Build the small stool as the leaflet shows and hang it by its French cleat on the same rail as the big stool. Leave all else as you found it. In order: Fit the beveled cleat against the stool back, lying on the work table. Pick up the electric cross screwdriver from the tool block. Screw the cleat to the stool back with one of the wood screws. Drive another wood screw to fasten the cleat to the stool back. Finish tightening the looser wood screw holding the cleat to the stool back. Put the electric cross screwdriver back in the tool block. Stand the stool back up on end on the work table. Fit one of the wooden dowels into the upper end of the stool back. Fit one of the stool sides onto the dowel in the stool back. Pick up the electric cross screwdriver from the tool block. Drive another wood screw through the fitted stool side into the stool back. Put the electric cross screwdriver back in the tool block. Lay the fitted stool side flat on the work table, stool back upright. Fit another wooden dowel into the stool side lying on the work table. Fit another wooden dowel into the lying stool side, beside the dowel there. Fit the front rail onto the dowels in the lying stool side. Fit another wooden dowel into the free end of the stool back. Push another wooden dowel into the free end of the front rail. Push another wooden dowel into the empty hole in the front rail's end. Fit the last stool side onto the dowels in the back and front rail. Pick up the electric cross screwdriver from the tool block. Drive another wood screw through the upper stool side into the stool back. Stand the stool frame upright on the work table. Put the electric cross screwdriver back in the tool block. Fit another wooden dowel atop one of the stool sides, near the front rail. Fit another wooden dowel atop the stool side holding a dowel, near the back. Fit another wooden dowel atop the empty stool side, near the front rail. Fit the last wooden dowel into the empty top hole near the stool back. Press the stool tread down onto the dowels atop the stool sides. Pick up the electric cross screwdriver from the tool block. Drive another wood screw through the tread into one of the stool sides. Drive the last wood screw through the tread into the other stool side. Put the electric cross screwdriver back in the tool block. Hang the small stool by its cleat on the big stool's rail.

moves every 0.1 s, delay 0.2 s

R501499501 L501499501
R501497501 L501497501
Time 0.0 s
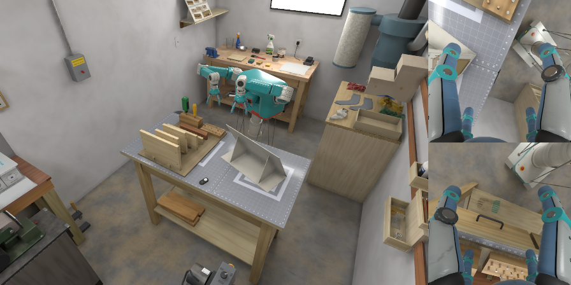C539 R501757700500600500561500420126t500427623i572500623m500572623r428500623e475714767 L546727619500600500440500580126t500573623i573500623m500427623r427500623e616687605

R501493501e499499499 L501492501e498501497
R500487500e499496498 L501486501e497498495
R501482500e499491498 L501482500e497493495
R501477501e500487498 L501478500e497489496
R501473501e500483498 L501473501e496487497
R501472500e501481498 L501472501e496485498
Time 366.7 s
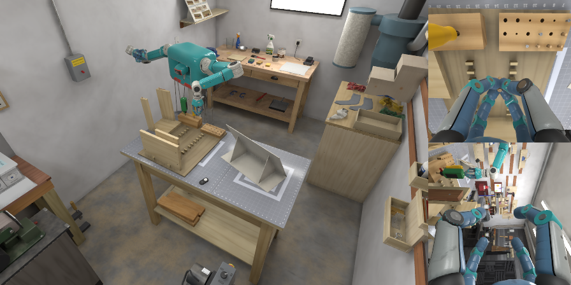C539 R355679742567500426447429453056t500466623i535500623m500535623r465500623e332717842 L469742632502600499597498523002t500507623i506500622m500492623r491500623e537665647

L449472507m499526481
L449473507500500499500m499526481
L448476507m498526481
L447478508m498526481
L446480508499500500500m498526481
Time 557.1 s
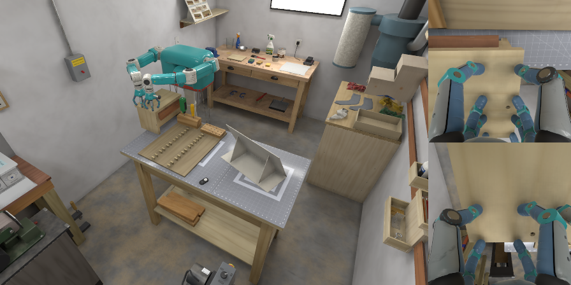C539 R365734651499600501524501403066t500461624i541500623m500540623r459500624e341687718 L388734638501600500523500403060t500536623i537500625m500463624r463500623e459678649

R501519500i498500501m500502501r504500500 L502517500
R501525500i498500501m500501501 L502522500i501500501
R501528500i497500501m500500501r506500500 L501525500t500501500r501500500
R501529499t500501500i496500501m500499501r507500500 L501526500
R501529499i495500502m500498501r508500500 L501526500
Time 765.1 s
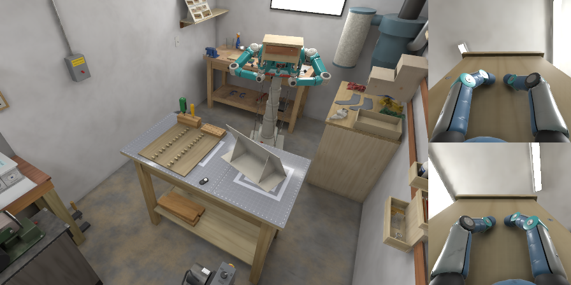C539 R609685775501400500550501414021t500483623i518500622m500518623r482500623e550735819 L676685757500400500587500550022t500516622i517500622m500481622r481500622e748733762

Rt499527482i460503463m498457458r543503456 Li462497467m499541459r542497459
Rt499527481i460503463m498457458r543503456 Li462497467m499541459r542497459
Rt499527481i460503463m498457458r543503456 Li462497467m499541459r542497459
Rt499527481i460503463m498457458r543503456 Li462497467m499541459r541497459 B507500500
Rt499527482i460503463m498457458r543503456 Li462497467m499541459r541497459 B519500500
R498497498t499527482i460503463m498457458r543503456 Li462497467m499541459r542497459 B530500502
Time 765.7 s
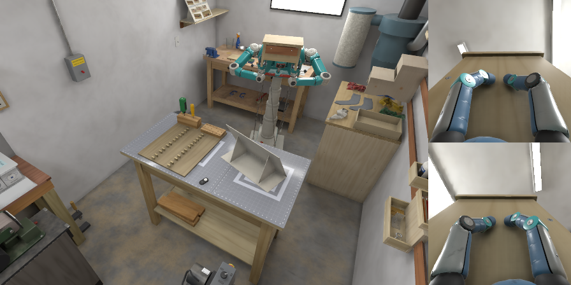C539 R609685774501400500550501413021t500483623i518500622m500518623r482500623e550734819 L676685756500400500587500550022t500517622i517500622m500481622r481500622e748733762

Rt499527481i460503463m498457458r543503456 Li462497467m499541459r542497459 B541500506
Rt499527481i460503463m498457458r543503456 L501497499i462497467m499541459r541497460 B551500507
Rt499527481i460503463m498457458r543503456 Li462497467m499541459r541497460 B558501507
Rt499527481i460503463m498457458r543503456 Li462497467m499541459r541497460 B561501507
Rt499527481i460503463m498457458r543503456 Li462497467m499541459r541497460 B562501507
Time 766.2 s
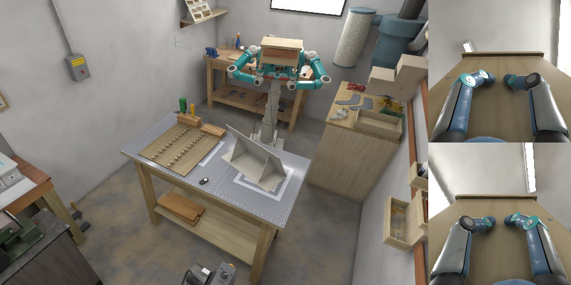C539 R601685755501400500549501413021t500483623i518500622m500518623r482500623e544734803 L668685736500400500587500549022t500516622i517500622m500481622r481500622e741733743

Rt499527481i460503463m498457458r543503456 Li462497467m499541459r541497460 B561502507
Rt499527481i460503463m498457458r543503456 Li462497467m499541459r541497460 B556502507
Rt499527481i460503463m498457458r543503456 Li462497467m499541459r541497459 B548502505
Rt499527481i460503463m498457458r543503456 Li462497467m499541459r541497459 B538502503
Rt499527481i460503463m498457458r543503456 Li462497467m499541459r541497459 B526502501
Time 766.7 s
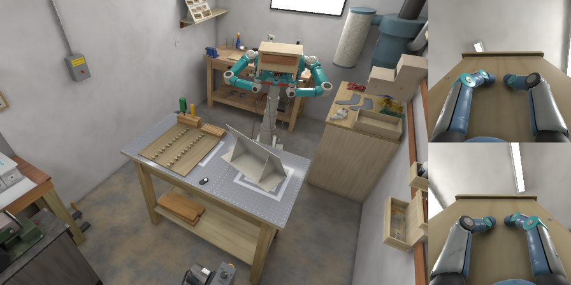C539 R593685723501400499550501413021t500483623i518500622m500518623r482500623e535734771 L660685704500400500587500549022t500516622i517500622m500481622r481500622e733733713

Rt499527481i460503463m498457458r543503456 Li462497467m499541459r541497460 B513503500
Rt499527481i460503463m498457458r543503456 Li462497467m499541459r541497460 B506503501
Rt499527481i460503463m498457458r543503456 Li462497467m499541459r541497459 B508503506
Rt499527481i460503463m498457458r543503456 Li462497467m499541459r541497459 B514503514
Rt499527481i460503463m498457458r543503456 Li462497467m499541459r541497460 B520504522
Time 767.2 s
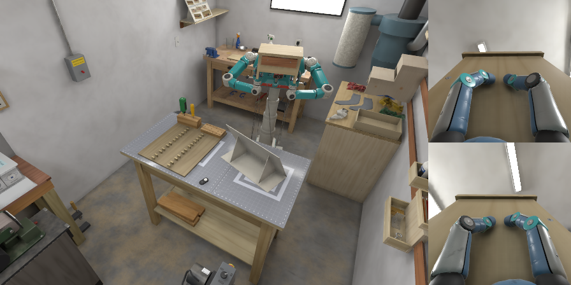C539 R591685714501400500551501414021t500483623i518500622m500518623r482500623e532734758 L659685696500400500586500550022t500516622i517500622m500481622r481500622e731733702

Rt499527481i460503463m498457458r543503456 L502498497i462497467m499541459r541497460 B526504527
R501495500t499527481i460503463m498457458r543503456 Li462497467m499541459r541497460 B532505529
Rt499527481i460503463m498457458r542503456 Li462497467m499541459r541497460 B538507529
Rt499527481i460503463m498457458r543503456 Li462497467m499541459r541497460 B543508531
Rt499527481i460503463m498457458r543503456 Li462497467m499541459r541497460 B549510536
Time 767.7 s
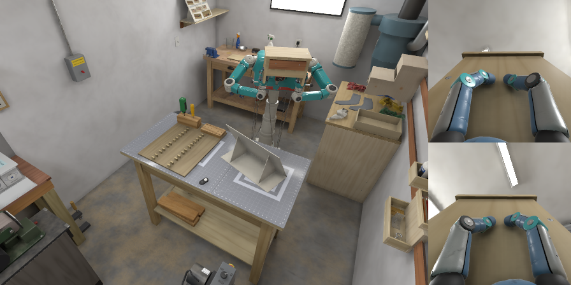C539 R600685692501400500563501422021t500483623i518500622m500518623r482500623e535735731 L669685685500400500578500562022t500516622i517500622m500481622r481500622e738733701

Rt499527481i460503463m498457458r543503456 Li462497467m499541459r541497460 B555511542
Rt499527481i460503463m498457458r542503456 L502496501i462497467m499541459r541497460 B560512545
Rt499527481i460503463m498457458r542503456 Li462497467m499541459r541497460 B565514549
Rt499527481i460503463m498457458r542503456 Li462497467m499541459r541497460 B568516553
Rt499527481i460503463m498457458r542503456 Li462497467m499541459r541497460 B571517556
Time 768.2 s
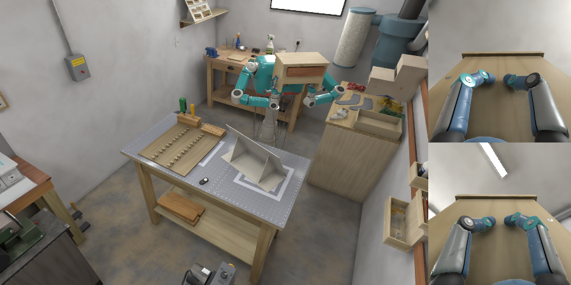C539 R620685656501400500579501438021t500483623i518500622m500518623r482500622e547734681 L689685664500400500562500578022t500516622i517500622m500481622r481500622e752733696

Rt499527481i460503463m498457458r542503456 Li462496467m499541459r541497460 B574519558
Rt499527481i460503463m498457458r542503456 Li462496467m499541459r541497460 B575521559
R501495501t499527481i460503463m498457458r542503456 Li462496467m499541459r541497460 B575522560
Rt499527481i460503463m498457458r542503456 L502496503i462496467m499541459r541497460 B576524561
R500495502t499527481i460503463m498457459r542503457 Li462496467m499541459r541497459 B575526559
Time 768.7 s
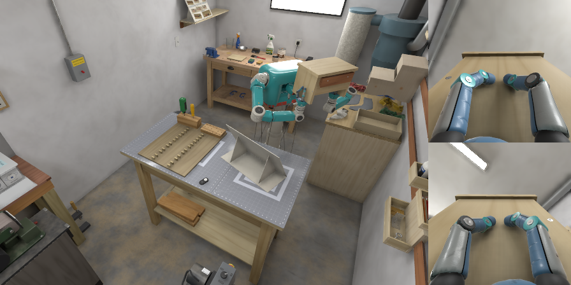C539 R658685614501400500593501464021t500483623i518500622m500518623r482500622e580735618 L721685642500400500537500593022t500516622i517500622m500481622r481500622e772733691

Rt499527481i460503463m498457459r542503457 Li462496467m499541459r541497460 B573528558
Rt499527481i460503463m498457459r542503457 Li462496467m499541459r541497460 B572530556
Rt499527481i460503463m498457459r542503457 Li462496467m499541459r541497460 B570532553
Rt499527481i460503463m498457459r542503457 Li462496467m499541459r541497460 B566534550
Rt499527481i460503463m498457459r542503457 Li462496467m499541459r541497460 B562535547
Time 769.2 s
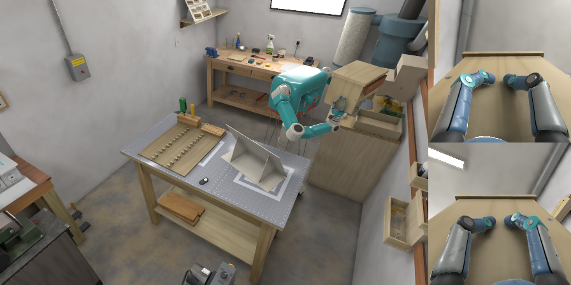C539 R707685584501400501600501494021t500483623i518500622m500518623r482500622e632735564 L760685630500400500507500600022t500516622i517500622m500481622r481500622e793733693

Rt499527481i460503463m498457459r542503457 Li462496467m499541459r541497460 B558537541
Rt499527481i460503463m498458459r542503457 Li462496467m499541459r541497460 B554539536
Rt499527481i460503463m498458459r542503457 Li462496467m499541459r541497460 B549540532
Rt499527481i460503463m498458459r542503457 Li462496467m499541459r541497460 B543542526
Rt499527481i460503463m498458459r542503458 Li462496467m499541459r541497460 B537543519
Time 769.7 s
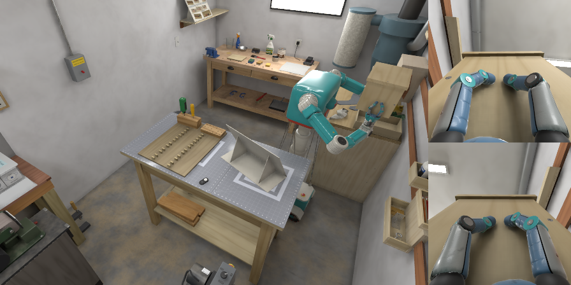C539 R754685571501400501598501518021t500483623i518500622m500518623r482500622e687735533 L793685628500400500482500598022t500516622i517500622m500481622r481500622e811733698

R495494502501501499500t499527481i460503463m498458459r542503457 Li462496467m499541459r541497460 B531545513
Rt499527481i460503463m498458459r542503457 Li462496467m499541459r541497460 B524546506
Rt499527481i460503463m498458459r542503459 Li462496467m499541459r542497459 B518547499
Rt499527481i460503463m498458459r542503459 Li462496467m499541459r541497459 B512548492
R495494500t499527481i460503463m498458459r542503458 L496495502i462496467m499541459r541497460 B506549485
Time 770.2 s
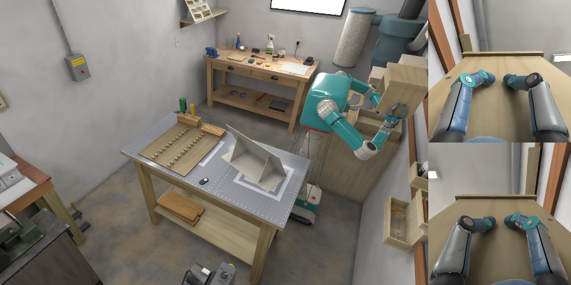C539 R782685568501400501595501532021t500483623i518500622m500518623r482500622e724735520 L813685631500400500469500595022t500516622i517500622m500481622r481500622e820733702

Rt499527481i460503463m498458459r542503458 Li462496467m499541459r541497460
Rt499527481i460503463m498458459r542503459 Li462496467m499541459r542497459
Rt499527481i460503463m498458459r542503458 Li462496467m499541459r541497460
R501495503t499528481i460503463m498458459r542503457 Li462496467m499541459r541497460
Rt499528481i460503463m498458459r542503457 Li462496467m499541459r541497460
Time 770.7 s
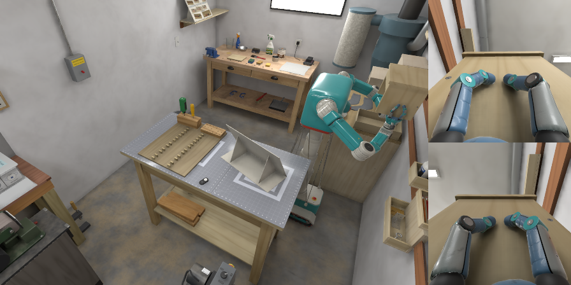C539 R778685564501400501596501527021t500483623i518500622m500518623r482500622e721735519 L812685625500400500473500596022t500516622i517500622m500481622r481500622e826733696

Rt499528481i460503463m498458459r542503459 Li462496467m499541459r542497459
Rt499528481i460503463m498458459r542503459 Li462496467m499541459r542497459
Rt499528481i460503463m498458459r542503459 Li462496468m499541459r541497460
Rt499528481i460503463m498458459r542503458 Li462496467m499541459r541497460
R498495501500500500500t499528481i460503463m498458459r542503459 L498496501i462496467m499541459r541497460 B500500500
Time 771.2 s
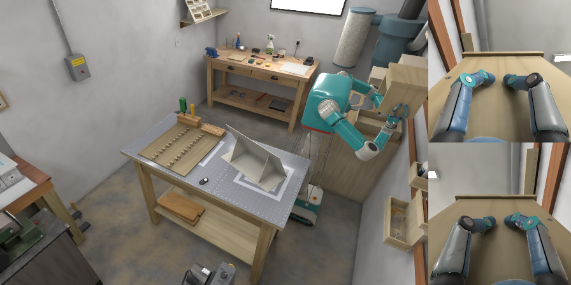C539 R781685566501400501595501530021t500483623i518500622m500518623r482500623e726735519 L813685628500400500470500595022t500516622i517500622m500481622r481500622e823733700

Rt499528481i460503463m498458459r542503459 L497496500i462496468m499541459r541497460
R497495502t499528481i460503463m498458459r542503459 L497496503i462496467m499541459r541497460
Rt499527481i460503463m498458459r542503459 L499496502i462496467m499541459r542497459
Rt499528481i460503463m498458459r542503459 Li462496467m499541459r541497460
Rt499528481i460503463m498458459r542503459 Li462496467m499541459r542497459
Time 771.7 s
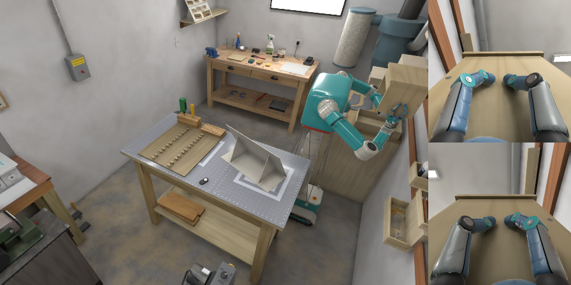C539 R781685567501400501595501530021t500483623i518500622m500518623r482500623e725735519 L813685629500400500470500595022t500516622i517500622m500481622r481500622e823733700

Rt499528481i460503463m498458459r542503459 Li462496467m499541459r542497459
Rt499528481i460503463m498458459r542503459 Li462496467m499541459r542497459
Rt499528481i460503463m498458459r542503459 Li462496467m499541459r542497459
Rt499528481i460503463m498458459r542503459 Li462496467m499541459r542497459
R498496501i460503462m498458459r542503459 L498497501i462496467m499541459r542497459
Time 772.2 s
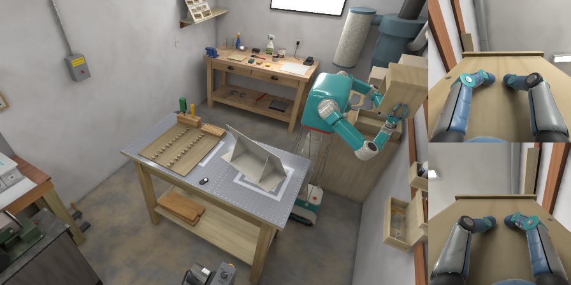C539 R781685567501400501595502530021t500483623i518500622m500518623r482500623e725735519 L814685628500400500470500595022t500517622i517500622m500481622r482500622e824733700

R498500501i460503462m498458459r542503459e498516504 L497500502i462496467m499541459r542497459e495516502
R497507501i460503462m498458459r542503459e495533508 L497507502i462496467m499541459r542497459e491534502
R498515501i460503462m498458459r542503459e495541509 L498515501i462496467m499541459r541497460e490542501
R498520501i460503462m498458459r542503459e496542509 L499521501i462496467m499541459r541497460e490543500
R499523501t499528480i460503462m498458459r542503459e496541509 L499524501i462496467m499541459r542497459e490542500
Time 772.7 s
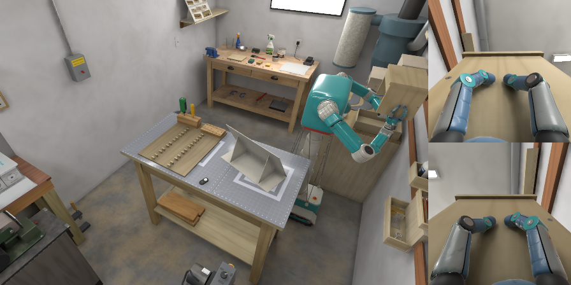C539 R781688567501400501595501530021t500483623i518500622m500518623r482500623e724742520 L813689628500400500470500595022t500517622i517500622m500481622r481500622e822741700

R498521501t499528480i460503462m498458459r542503459e497536508 L498522501500500500500i462496467m499541459r542497459e491537500
R497516501i460503462m498458459r542503459e498529505 L497516501i462496467m499541459r542497459e495530499
R497515501i460503462m498458459r542503459e499528505 L497515501i462496467m499541459r541497459e496528499
R498515501i460503462m498458459r542503459e500528505 L498516502i462496467m499541459r541497459e496528499
R498516501i460503462m498458459r542503459e499528505 L498517501i462496467m499541459r542497459e496528499
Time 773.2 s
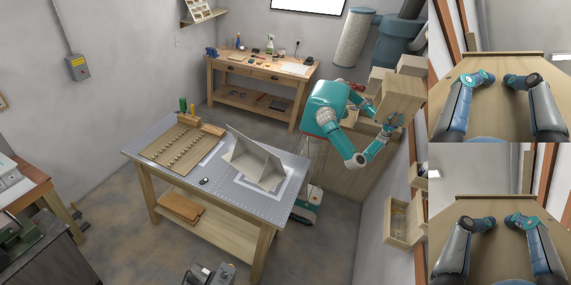C539 R781701567501400501595501530021t500483623i518500622m500518623r482500623e721762524 L814702628500400500470500595022t500517622i517500622m500481622r482500622e817762700

R498516501i460503462m498458459r542503459e500527505 L498516501i462496467m499541459r542497459e496528499
R498515501t499528480i460503462m498458459r542503459e500527505 L498515501i462496467m499541459r542497459e496528499
R498514501t499528480i460503462m498458459r542503459e500528505 L498515502i462496467m499541459r541497459e495528499
R498511501t499528480i460503462m498458459r542503459e501527505 L498512502i462496468m499541459r541497460e496527498
R497505501t499528480i460503462m498458459r542503459e502521504 L498505501i462496468m499541459r541497460e497521497
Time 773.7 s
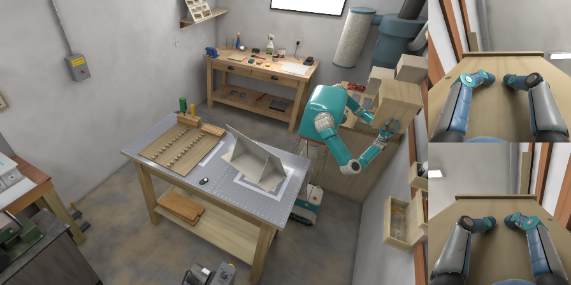C539 R782713567501400501595502530021t500483623i518500622m500518623r482500623e721778527 L814713628500400500470500595022t500517622i517500622m500481622r481500622e814778699

Rt499528480i460503462m498458459r542503459e500511504 L498498501i462496468m499541459r541497460e497511498
R501499501t499528480i460503462m498458459r542503459e500499499 L500498502i462496468m499541459r541497460
R500501500501500500500t499528480i460503462m498458459r542503459 L500499501i462496468m499541459r542497460
Rt499528480i460503462m498458459r542503459 Li462496468m499541459r541497461
Rt499528480i460503462m498458459r542503459 Li462496468m499541459r541497461
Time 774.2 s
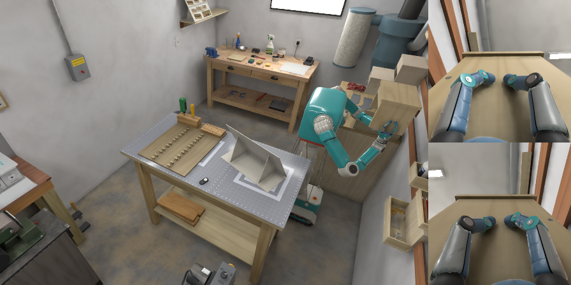C539 R781715566501400501595501530021t500483623i518500622m500518623r482500622e720784528 L813716628500400500470500595022t500516622i517500622m500481622r481500622e813784699

Rt499528480i460503462m498458459r542503459 Li462496468m499541459r541497461
Rt499528480i460503462m498458459r542503459 L499497503i462496468m499541459r541497461
R500495503t499528480i460503462m498458459r542503459 Li462496468m499541459r541497461e505494501
Rt499528480i460503462m498458459r542503458 Li462496468m499541459r541497461e507491502
Rt499528480i460503462m498458459r542503459 Li462496468m499541459r541497460
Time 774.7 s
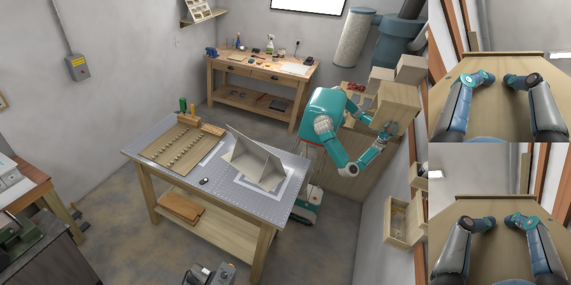C539 R781715566501400501595501530021t500483623i518500622m500518623r482500622e721784528 L813716628500400500470500595022t500516622i517500622m500481622r481500622e813784699

Rt499528480i460503462m498458459r542503459 L497495500i462496468m499541459r541497460
Rt499528480i460503462m498458459r542503459 Li462496468m499541459r541497460
Rt499528480i460503462m498458459r542503459 Li462496468m499541459r541497461
Rt499528480i460503462m498458459r542503459 Li462496468m499541459r541497460
Rt499528480i460503462m498458459r542503459 L498496501500500500500i462496468m499541459r541497460
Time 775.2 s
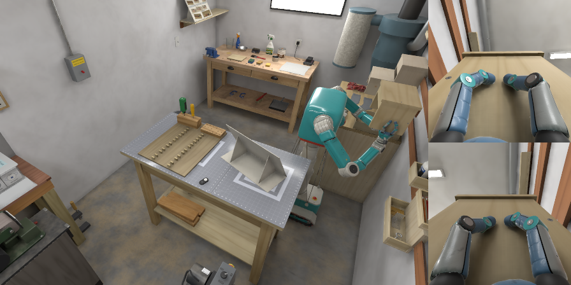C539 R782715567502400501595502530021t500483623i518500622m500518623r482500622e721784528 L813716628501400500470500595022t500516622i517500622m500481622r481500622e814782699

Rt499528480i460503462m498458459r542503459 Li462496468m499541459r541497460
Rt499528480i460503462m498458459r542503459 Li462496468m499541459r541497460
Rt499528480i460503462m498458459r542503459 Li462496468m499541459r541497460e505492501
Rt499528480i460503462m498458459r542503459 Li462496468m499541459r541497460e513481502
R498496501t499528480i460503462m498458459r542503459 Li462496468m499541459r541497460e517473502
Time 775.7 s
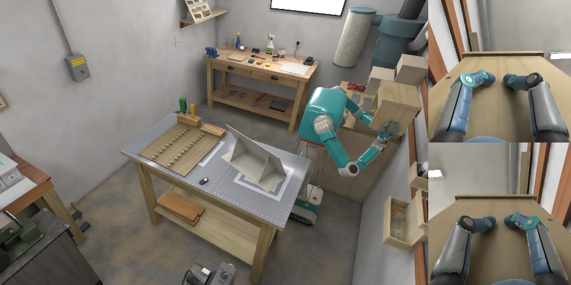C539 R782715567502400501595502530021t500483623i518500622m500518623r482500622e720784528 L813716628501400500470500595022t500516622i517500622m500481622r481500622e814782700

Rt499528480i460503462m498458459r542503459 Li462496468m499541459r541497460e517471501
Rt499528480i460503462m498458459r542503459 L497495501i462496468m499541459r541497460e516469499
Rt499528480i460503462m498458460r542503460 Li462496468m499541459r541497460e514472498
Rt499528480i460503462m498458460r542503458 Li462496468m499541459r541497461
Rt499528480i460503462m498458460r542503458 Li462496468m499541459r541497461
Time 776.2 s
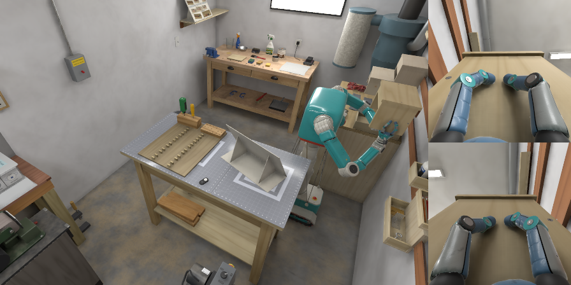C539 R782715567502400501595502531021t500483623i518500622m500518623r482500622e720784528 L813716628501400500470499595022t500516622i517500622m500481622r481500622e822770700

Rt499528480i460503462m498458459r542503458 L498495501i462496468m499541459r541497461
Rt499528480i460503462m498458460r542503459 Li462496468m499541459r541497460
Rt499528480i460503462m498458460r542503459 Li462496468m499541459r541497460
Rt499528480i460503462m498458460r542503459e501496498 Li462496468m499541459r541497460
Rt499528480i460503462m498458460r542503459e503486491 Li462496468m499541459r541497460
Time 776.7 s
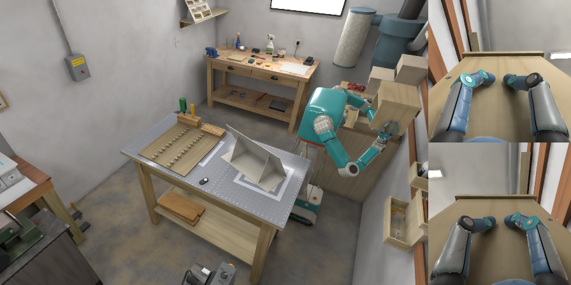C539 R782715567502400501595502531021t500483623i518500622m500518623r482500622e721784528 L813716628501400500470499595022t500516622i517500622m500481622r481500622e824766700

R498495502t499528480i460503462m498458460r542503459e506476485 Li462496468m499541459r541497460
Rt499528480i460503462m498458460r542503459e508472483 Li462496468m499541459r541497460
Rt499528480i460503462m498458460r542503458e509470484 Li462496468m499541459r541497460
Rt499528480i460503462m498458460r542503459e509470487 Li462496468m499541459r541497460
Rt499528480i460503462m498458460r542503458e507478492 Li462496468m499541459r541497460
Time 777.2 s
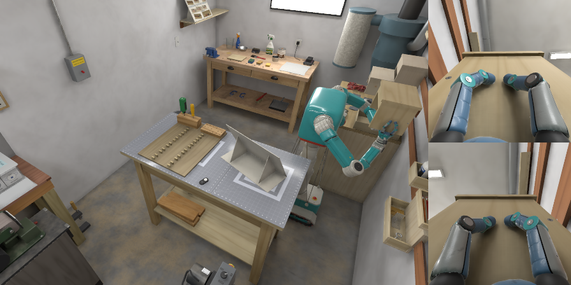C539 R782716567502400501595502530021t500483623i518500622m500518623r482500622e722776523 L813716628501400500470499595022t500517622i517500622m500481622r482500622e824766700

Rt499528480i460503462m498458460r542503459 Li462496468m499541459r541497460
Rt499528480i460503462m498458460r542503459 Li462496468m499541459r541497460
R499495501t499528480i460503462m498458460r542503459 Li462496468m499541459r541497460
Rt499528480i460503462m498458460r542503459 Li462496468m499541459r541497460
Rt499528480i460503462m498458460r542503458 Li462496468m499541459r541497460
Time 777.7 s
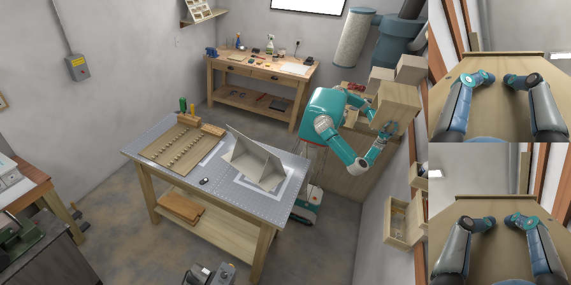C539 R782715567502400501595502530021t500483623i518500622m500518623r482500622e725768519 L813716628501400500470499595022t500517622i517500622m500481622r482500622e824766700

R499496501t499528480i460503462m498458460r542503458 L499496500i462496468m499541459r541497460
R503497498500501499500t499528480i460503462m498458460r542503458 L505497497500501499500i462496468m499541459r541497460
R509499494500502498500t499528480i460503462m498458460r542503460 L512499493i462496468m499541459r541497460e502495492
R517501490500503498500t499528480i460503462m498458460r542503460 L521501488499502499500i462496468m499541459r541497460e502494487
R521502487500503498500t499528480i460503462m498458460r542503458 L526502485499503498500i462496468m499541459r541497460e501495484
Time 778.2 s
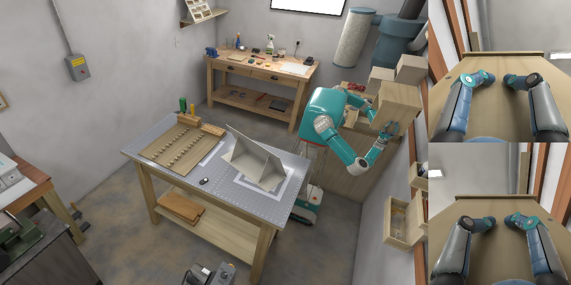C539 R783716566501400501595502530021t500483623i518500622m500518623r482500622e725768519 L815716627500400500471500596022t500516622i517500622m500481622r482500622e824766700

R522501486500503499500t499528480i460503462m498458460r542503458 L527501484i462496468m499541459r541497460e499497483
R520500487501503499500t499528480i460503462m498458460r542503459 L524499486500502499500i462496468m499541459r541497461e499496482
R518498489t499528480i460503462m498458460r542503458 L521498488i462496468m499541459r541497460e499496484
R517497489t499528480i460503462m498458460r542503458 L519497490i462496468m499541459r541497461e499497485
R517495490t499528480i460503462m498458460r542503460 L518496490i462496468m499541459r541497460e499495485
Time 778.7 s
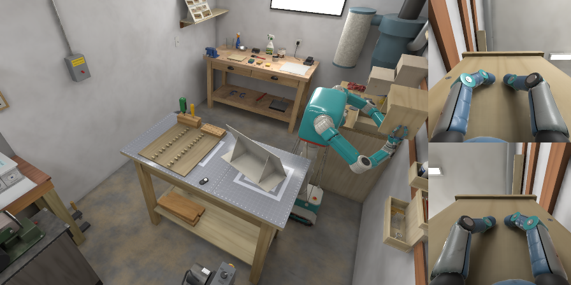C539 R795719559499400501597500526021t500483623i518500622m500518623r482500622e730767523 L830719619498400500474501597022t500516622i517500622m500481622r481500622e824764691

R515495490t499528480i460503462m498458460r542503460 L516495491i462496468m499541459r541497460e499495485
R512494492t499528480i460503462m498458460r542503460 L512495493i462496468m499541459r541497460e499496488
R508495494t499528480i460503462m498458460r542503460 L508495496i462496468m499541459r541497460e499497491
Rt499528480i460503462m498458460r542503458 Li462496468m499541459r541497460e500498495
Rt499528480i460503462m498458460r542503460 Li462496468m499541459r541496461
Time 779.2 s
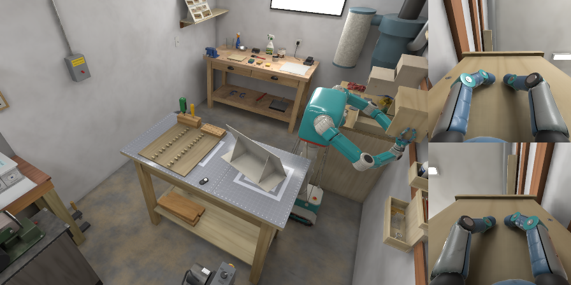C539 R804720553500400502597500526021t500483623i518500622m500518623r482500622e736765527 L839720613498400500474500597022t500516622i517500622m500481622r482500622e823762684

R497494501t499528480i460503462m498458460r542503460 L498495502i462496468m499541459r541496461
Rt499528480i460503462m498458460r542503460 Li462496468m499541459r541496461
Rt499528480i460503462m498458460r542503460 Li462496468m499541459r541497460
Rt499528480i460503462m498458460r542503460 Li462496468m499541459r541497460
Rt499528480i460503462m498458460r542503460 Li462496468m499541459r541497460
R498495500t499528480i460503462m498458460r542503460 L499495502i462496468m499541459r541497460
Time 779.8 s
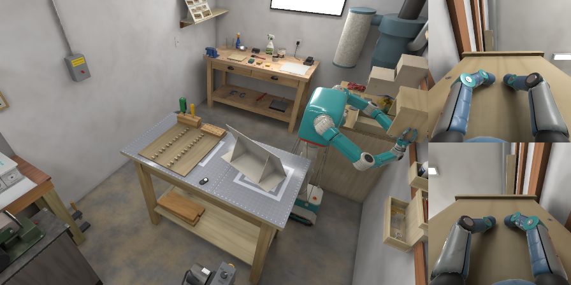C539 R805720553500400501597500526021t500483623i518500622m500518623r482500622e737765527 L840720613499400500475500597022t500516622i517500622m500481622r482500622e823762682

R500495499t499528480i460503462m498458460r542503460 L501495501i462496468m499541459r541497460
R502495498t499528480i460503462m498458460r542503460 L502495500i462496468r541497460
R502495498t499528480i460503462m498458460r542503460 L503495499i462496468r541497460
R502495498t499528480i460503462m498458461r542503459 L503495499i462496468r541496461
R502494497i460503461m498458460r542503460 L503495499i462496468r541497460
R503494498500501499500i460503461m498458460r542503460 L503495500i462496468r541497460
